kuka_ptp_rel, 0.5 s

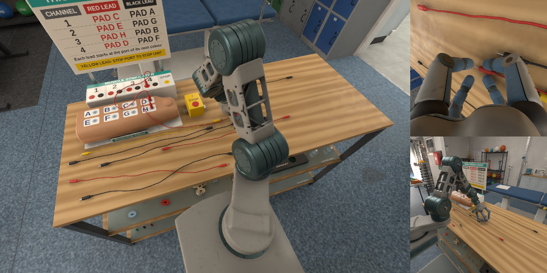R joints 28 -40 28 127 38 22 -57, 533 -204 846, 9 -56 -82, 60 69 -40, 32, tips 0 -26 157, 24 0 156, 0 25 156, -26 0 157. Torso joints 566. Base. Head -18 56. Camera 7 141 1527, 53 -17 -83, -31 -95 0

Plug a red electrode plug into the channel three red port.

PTP_REL {A1 0.05, A2 0.00, A3 0.26, A4 0.10, A5 -0.09, A6 -0.32, A7 0.20}
GRIP(20.7)
SET_thumb({thumb_x 0.0, thumb_y 3.4, thumb_z 0.4})
SET_index({index_x -4.1, index_y 0.0, index_z -0.1})
SET_middle({middle_x 0.0, middle_y -1.1, middle_z -0.3})
SET_ring({ring_x 4.4, ring_y 0.0, ring_z 0.0})
